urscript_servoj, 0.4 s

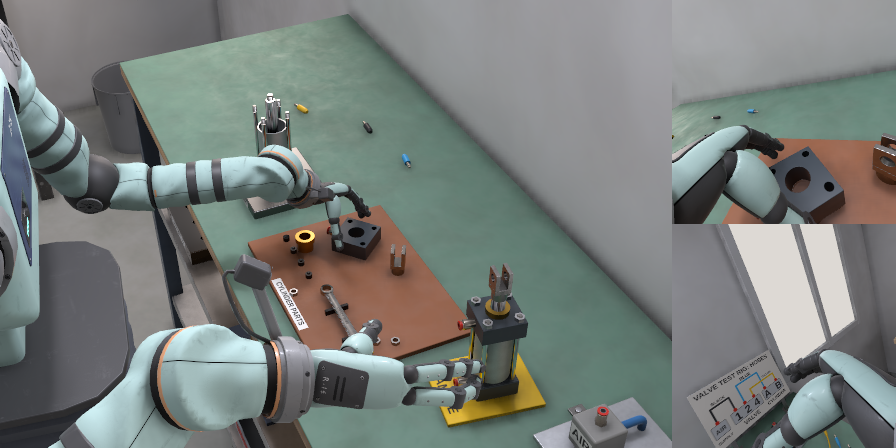R joints -26 77 43 129 70 -52 124, 411 -419 490, 72 57 -39, 63 -77 4, 81, tips 13 -10 103, 18 89 104, 3 90 105. L joints 15 15 -8 81 11 -65 92, 536 287 49, 33 -29 -90, -65 -76 0, 81, tips 13 10 103, 18 -89 104, 3 -90 106. Torso joints 426. Base. Camera 219 -938 1066, 18 76 -62, 97 -25 -3
servoj([-0.4505, 1.3473, 0.7432, 2.2581, 1.2166, -0.9054, 2.1634]) # right
rq_move(0) # right
set_thumb([0.013, -0.010, 0.103]) # right
set_index([0.018, 0.089, 0.104]) # right
set_middle([0.003, 0.090, 0.105]) # right
servoj([0.2599, 0.2681, -0.1366, 1.4147, 0.1922, -1.1301, 1.6059]) # left
rq_move(0) # left
set_thumb([0.013, 0.010, 0.103]) # left
set_index([0.018, -0.089, 0.104]) # left
set_middle([0.003, -0.090, 0.106]) # left
set_torso([0.426])
set_base([0.000, 0.000, 0.0000])

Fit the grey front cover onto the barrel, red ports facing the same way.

servoj([0.2789, 0.2561, -0.1508, 1.3390, 0.1488, -1.0654, 1.6151]) # left
set_thumb([0.013, 0.011, 0.103]) # left
set_index([0.018, -0.089, 0.105]) # left
